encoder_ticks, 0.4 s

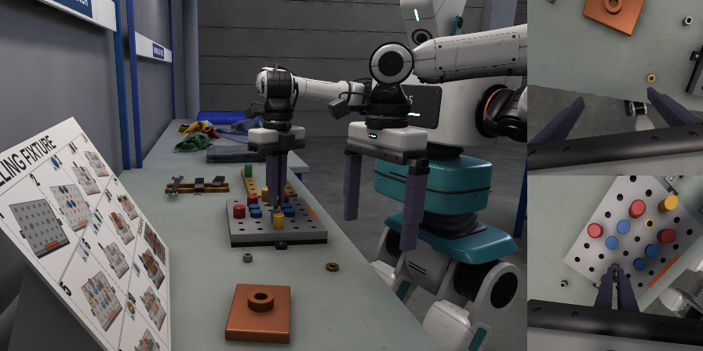R joints 99 18 -93 87 -81 90 -32, 474 -43 86, 0 0 -100, -98 -19 0, 9. L joints 128 50 -124 103 -67 82 -136, 450 272 129, 0 0 -100, 0 -100 0, 128. Torso joints 333. Base. Camera 895 758 372, -42 -87 -25, -90 43 2
3172,2249,987,3034,1122,3069,1681,9,3510,2612,633,3217,1283,2980,503,128,333,0,0,2048

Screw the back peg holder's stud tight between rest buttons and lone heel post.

3197,2244,950,3031,1146,3047,2289,0,3509,2611,633,3217,1283,2980,502,128,333,0,0,2048
